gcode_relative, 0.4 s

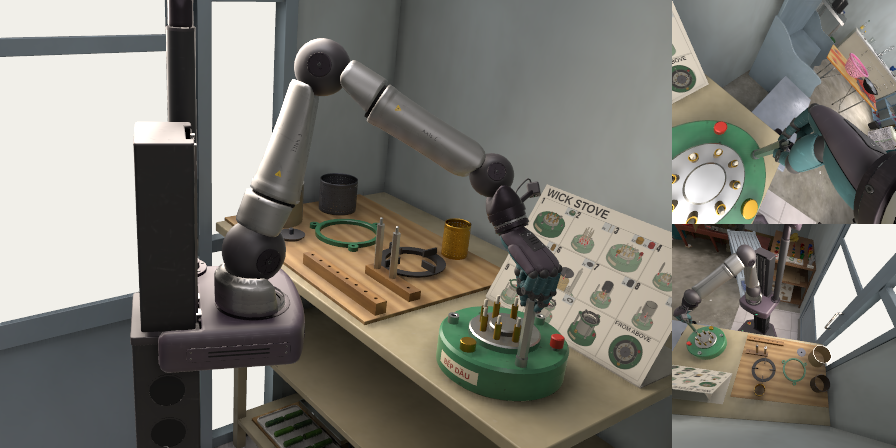R 529 -183 197, 0 2 -100, 49 -87 -2, 4, tips 16 33 124, 16 59 126, 7 45 63, -10 42 56, -22 42 51. Base. Camera -98 -1204 776, 23 90 -37, 97 -22 6

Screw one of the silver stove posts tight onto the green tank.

G91 G1 X-0.6 Y0.8 Z-0.1 A-0.2 B-0.3 C-46.2 S0.0
